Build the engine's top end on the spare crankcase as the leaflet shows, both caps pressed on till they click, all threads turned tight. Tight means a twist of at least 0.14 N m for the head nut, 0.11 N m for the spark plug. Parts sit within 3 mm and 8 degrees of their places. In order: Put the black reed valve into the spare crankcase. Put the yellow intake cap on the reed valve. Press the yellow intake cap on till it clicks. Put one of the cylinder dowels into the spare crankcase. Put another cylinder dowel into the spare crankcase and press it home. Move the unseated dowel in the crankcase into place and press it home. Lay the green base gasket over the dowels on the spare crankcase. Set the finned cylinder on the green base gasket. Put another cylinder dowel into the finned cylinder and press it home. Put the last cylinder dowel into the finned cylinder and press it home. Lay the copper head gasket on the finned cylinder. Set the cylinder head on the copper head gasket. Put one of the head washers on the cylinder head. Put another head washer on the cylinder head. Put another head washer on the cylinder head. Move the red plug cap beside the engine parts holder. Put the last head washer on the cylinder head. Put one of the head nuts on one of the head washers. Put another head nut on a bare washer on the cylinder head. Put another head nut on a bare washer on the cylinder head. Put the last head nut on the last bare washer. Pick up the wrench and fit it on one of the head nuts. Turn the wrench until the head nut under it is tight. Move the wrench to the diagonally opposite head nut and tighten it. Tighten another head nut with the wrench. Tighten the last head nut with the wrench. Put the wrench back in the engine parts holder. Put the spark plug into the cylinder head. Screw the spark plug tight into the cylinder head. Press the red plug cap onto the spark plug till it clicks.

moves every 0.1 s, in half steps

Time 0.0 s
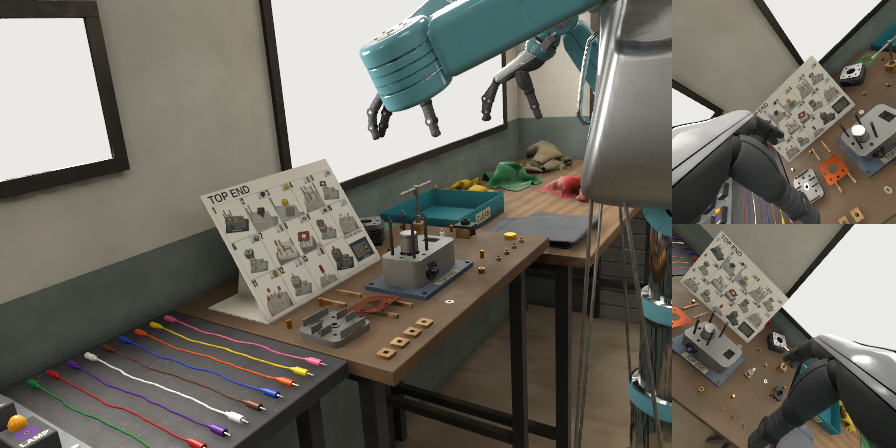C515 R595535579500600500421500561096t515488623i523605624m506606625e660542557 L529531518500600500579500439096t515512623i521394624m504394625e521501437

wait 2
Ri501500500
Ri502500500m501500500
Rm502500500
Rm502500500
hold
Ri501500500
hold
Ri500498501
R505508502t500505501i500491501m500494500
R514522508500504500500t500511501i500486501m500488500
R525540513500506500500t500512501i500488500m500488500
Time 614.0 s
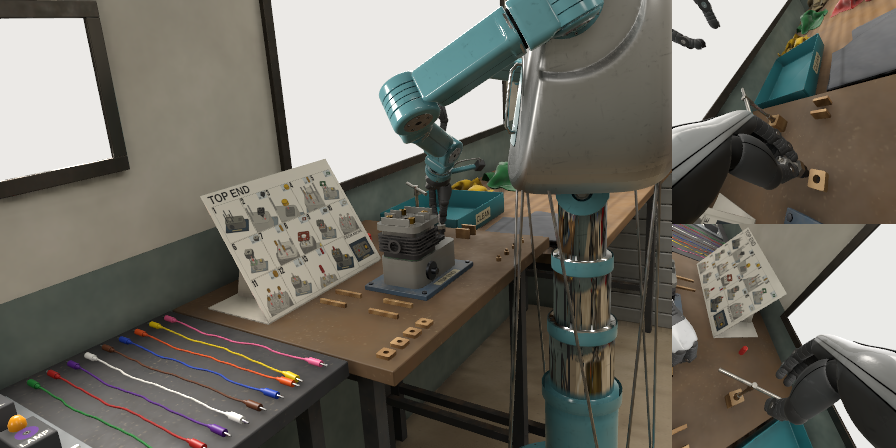C515 R561555653500600500400500506029t515525624i521569625m504569626e653518676 L557597608500600500511500401001t516462624i524446625m506444625e532519524

L500398500t500487496i498506498e467438496
L500392500t501486495i498507497m500508496e469430497
L499392497t501485494m500509496e471428496
L494400489i498508497e474432489
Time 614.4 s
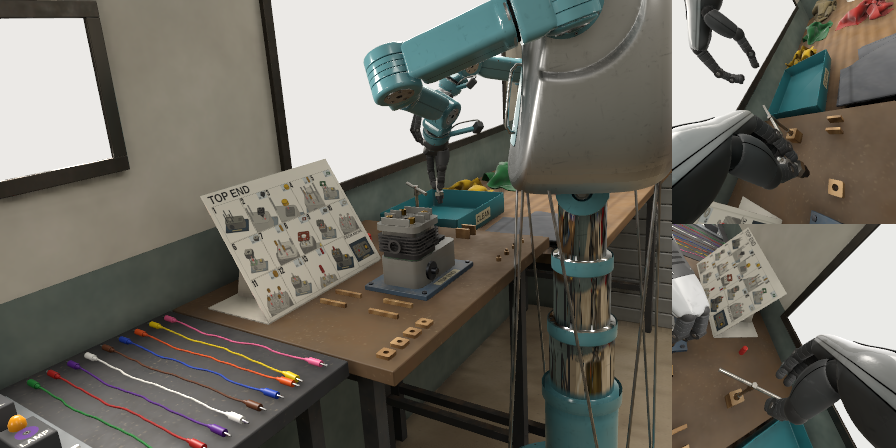C515 R561555653500600500400500506029t515525624i521569625m504569626e653518676 L557577608500600500511500401001t515461624i524446625m506444625e525505523

L488414477i498507497e476438476
L474440456
L462466433
L451484417
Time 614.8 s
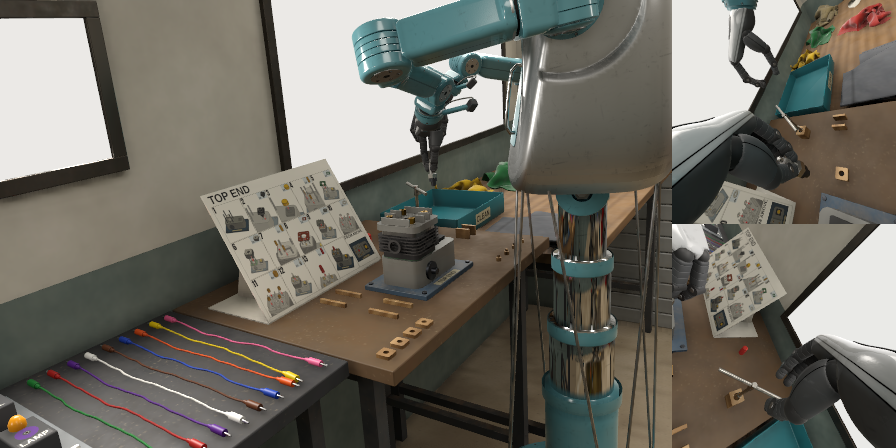C515 R561555653500600500400500506029t515525624i521569625m504569626e653518676 L551563597500600500511500401001t515461624i524446625m506444625e520495513

L447496407
L446500404t500488496i499506498m499508496e495474393
L446500404t500490497i499505499m499507497e504472397
L447500407i499505498e511470400
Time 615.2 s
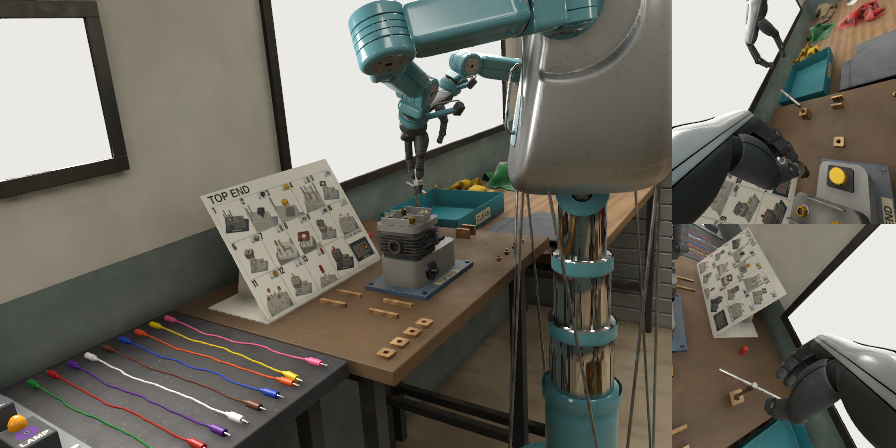C515 R561555653500600500400500506029t515525624i521569625m504569626e653518676 L539563577500600501511500401001t515462624i524446625m506444625e519490490

L450504410e517470407
L458512427
L470524445i499504499
L481534468
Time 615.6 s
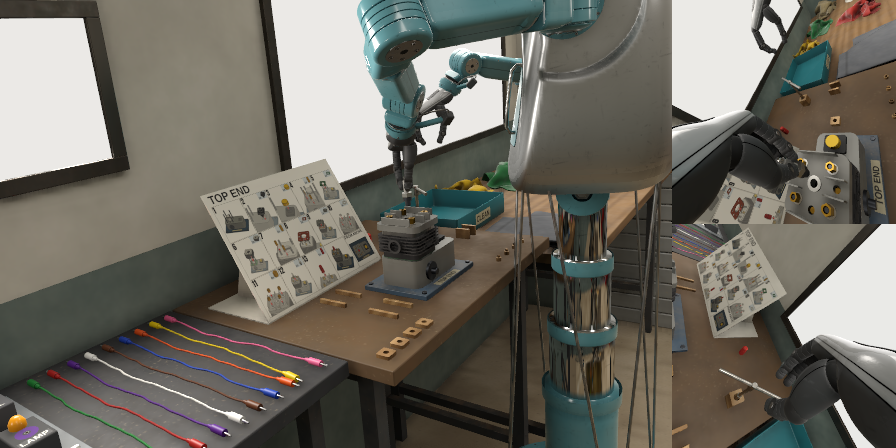C515 R561555652500600500400500506029t515525624i521569625m504569626e653518676 L531566563500600501511500401001t515462624i524446625m506445625e522487474

L491534485
L497522497
hold
hold
L500500500500498500500
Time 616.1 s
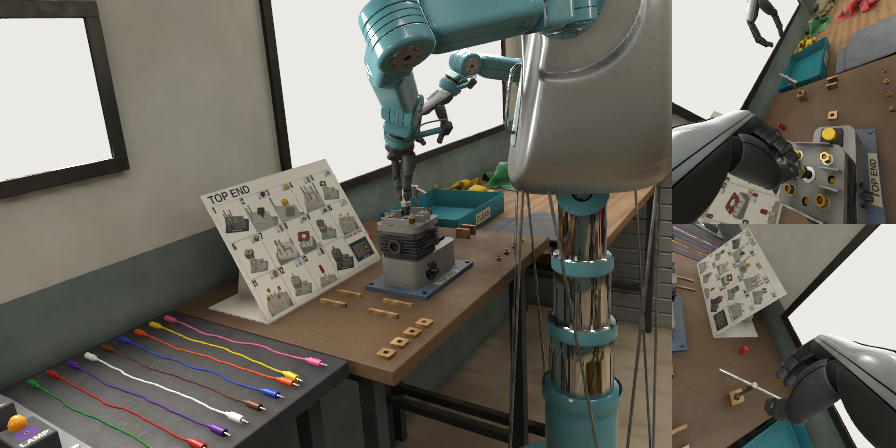C515 R561555653500600500400500506029t515525624i521569625m504569626e653518676 L531570562500600500511500401001t515462624i524446625m506444625e523489473

hold
hold
L502504496507500503500
L501508494514498504500
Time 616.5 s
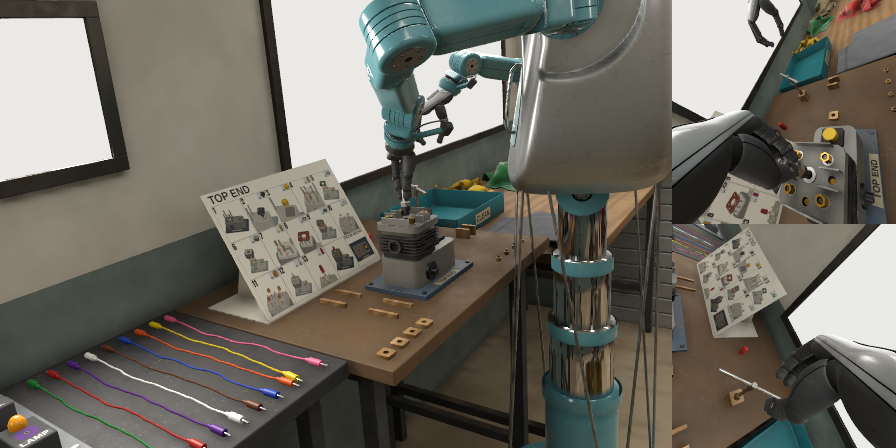C515 R561555653500600500400500506029t515525624i521569625m504569626e653518676 L531570562499600502512502401001t515462624i524446625m506444625e523491472

L502506495512498503500
L501502498
hold
hold
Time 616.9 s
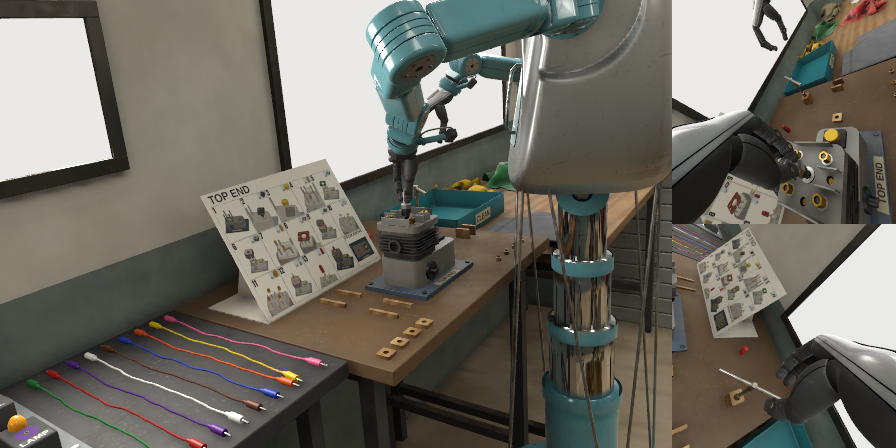C515 R561555652500600500400500506029t515525624i521569625m504569626e653518676 L531571561498600507513507401001t515462624i524446625m506444625e525494469

hold
L501502498
L500506500
L500508500
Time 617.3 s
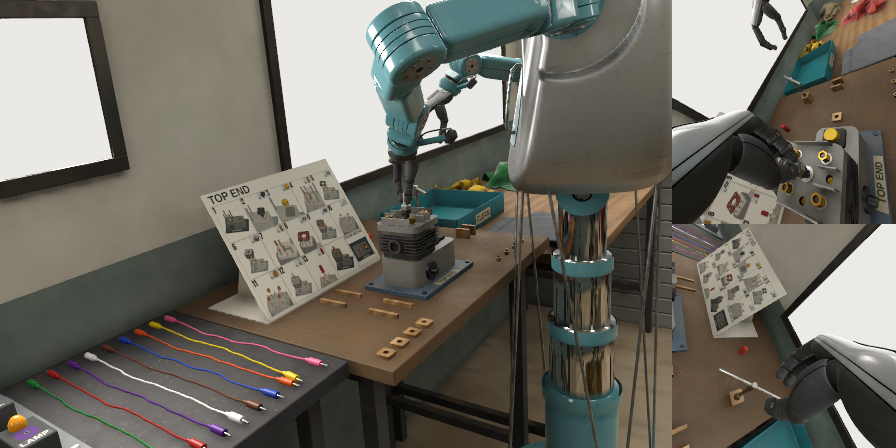C515 R561555653500600500400500506029t515525624i521569625m504569626e653518676 L531572561498600507513507401001t515462624i524446625m506444625e525494469

L499506502
L500504500
hold
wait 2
L500502500
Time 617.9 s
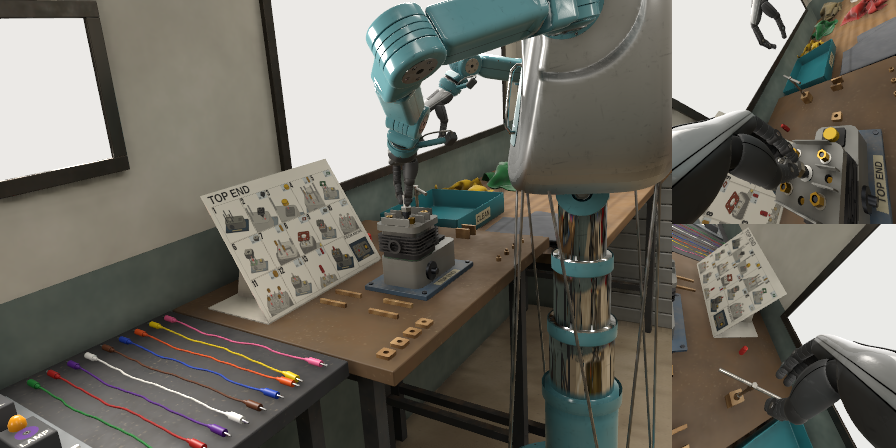C515 R561555653500600500400500506029t515525624i521569625m504569626e653518676 L531573561498600507513507401001t515462624i524446625m506444625e525495469

L500506500
hold
hold
L500500500
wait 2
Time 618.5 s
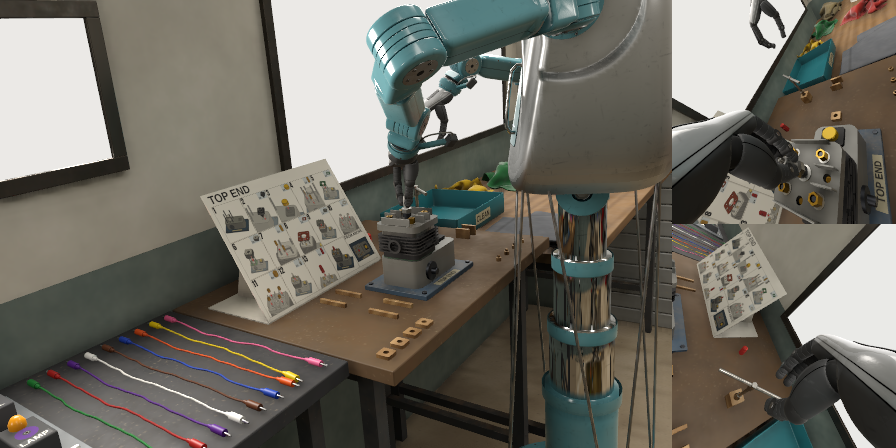C515 R561555653500600500400500506029t515525624i521569625m504569626e653518676 L531573561498600507513507401001t515462624i524446625m506445625e525495469

L498500504493500497500
L497500507486502496500
L498500505488510497500
L498500504494516499500t500488496i498505498m500506497
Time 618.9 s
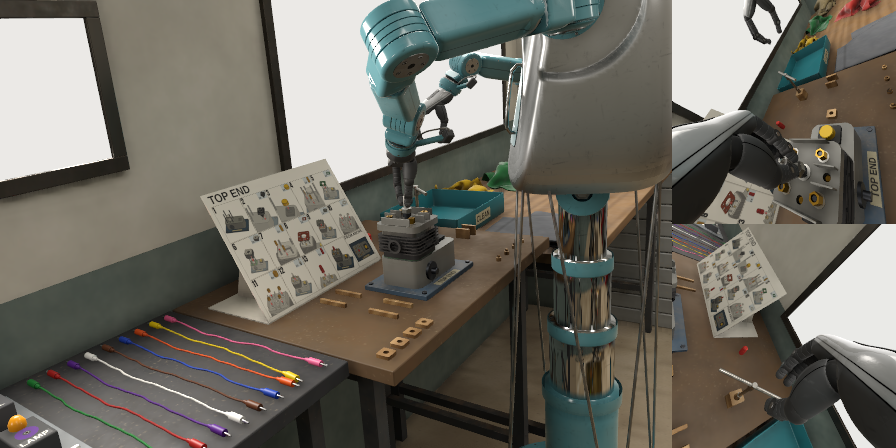C515 R561555652500600500400500506029t515525624i521569625m504569626e653518676 L531573562500600501510501401001t515463624i524447625m505446625e523492474

L497500501498520499500t500485494i498506497m500507496
L499500502500522500500t500484494i498507497
L499500502500522500500t501483493
L499500502500522500500e489458535
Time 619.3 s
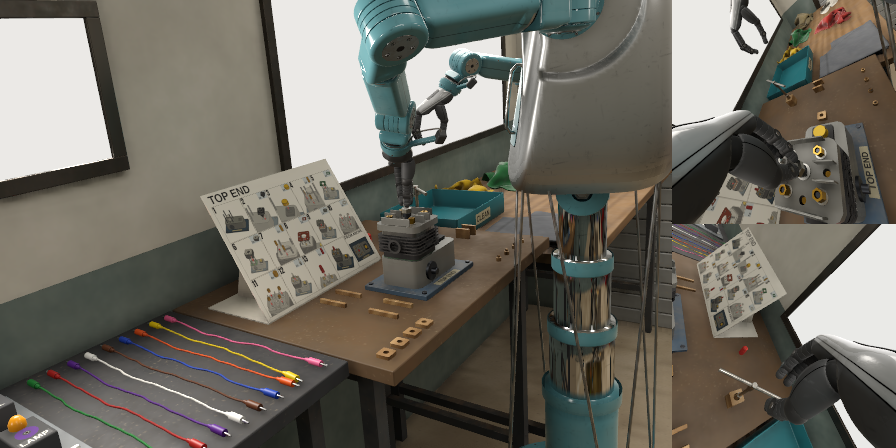C515 R561555652500600500400500506029t515525624i521569625m504569626e653518676 L531573561500600500495500400001t516462624i524447625m506446625e521485478

L501500503500522500500t501484494e489450545
L501500503500522500500
Re502500501 L497500501499520502500e494458543
L497500503499522502500e498506499
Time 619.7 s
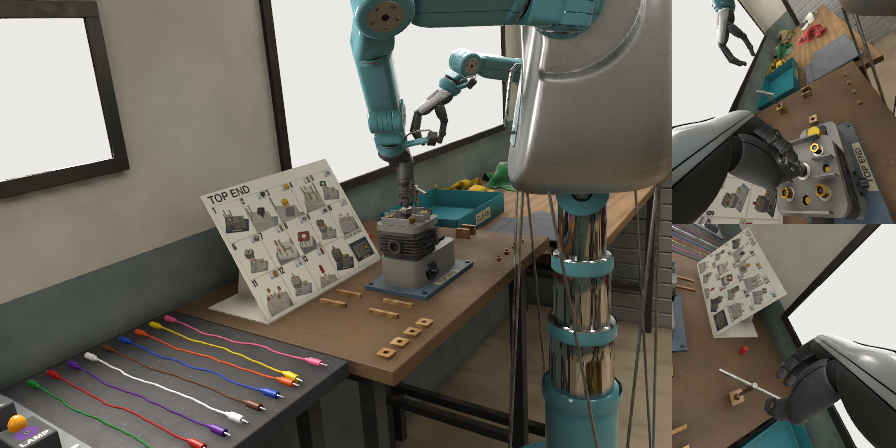C515 R561555652500600500400500506029t515525624i521569625m504569626e653518676 L531574561500600500482500402001t517462624i524446625m506446624e519475488

L498500504500532500500
L499500502501546498500
L499498502503552499500e509580475
L499498502502556501500
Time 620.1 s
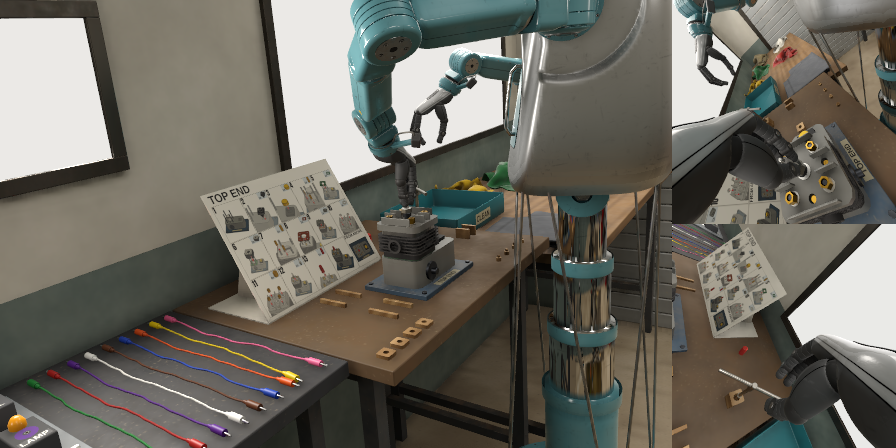C515 R561554652500600500400500506029t515525624i521569625m504569626e653518676 L531573562500600500453500412001t518462624i524446625m506447624e520488481

L499500502500572500500
L499500502500592500500
L501500503500604500500
L501500503500606500500e493510589
